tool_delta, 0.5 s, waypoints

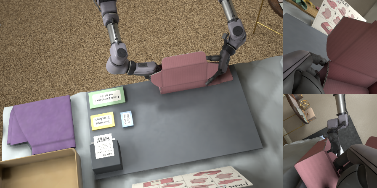R -49 1462 880, 49 82 -31, 86 -39 32, 0, tips 14 39 121, 21 58 123, 5 45 63, -12 43 56, -28 40 51. L 160 1463 916, -92 36 -14, -20 -13 97, 93, tips 14 28 116, 27 -118 119, 5 -43 74, -11 -40 66, -27 -37 58. Base. Camera 2216, -8 87 48, 100 9 0

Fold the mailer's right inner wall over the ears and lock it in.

R503501504524500499500t502506498i500497498m500500500r500499502l500499501 L495504504499502499485t501495502i500503501m500501500r500500501l500500502 B500500500
